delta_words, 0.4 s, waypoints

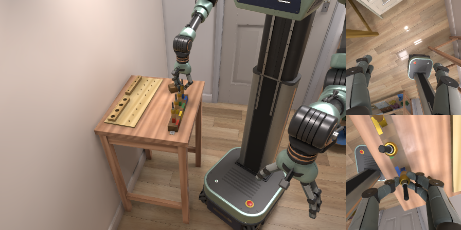R 6 743 1100, -3 100 2, -84 -4 54, 11, tips 0 -14 145, 12 14 146, -12 13 146. L 256 597 375, 0 100 0, -72 0 69, 126, tips 0 75 145, 12 -74 147, -12 -74 147. Base. Camera 850, -4 65 76, 100 6 0

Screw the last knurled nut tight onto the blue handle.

R right 0 cw 17 close 10t500527485i500476489m500478489 L away 1 tipaway 0 B500500499
